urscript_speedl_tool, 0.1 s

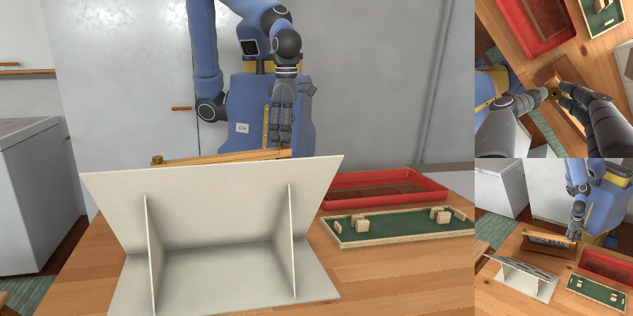R 134 239 845, 0 100 1, -39 1 -92, 18, tips 0 -23 177, 15 17 179, -15 19 178. Base. Camera 1283, -1 33 94, 100 2 0

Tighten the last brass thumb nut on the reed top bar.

speedl(in_tool([0.000, 0.000, 0.000, 0.02, 0.02, 1.68]), a=5)
rq_move(252)
set_thumb([0.000, -0.025, 0.018])
set_index([0.000, 0.009, 0.011])
set_middle([0.000, 0.017, 0.013])
set_base([0.000, 0.000, 0.00])
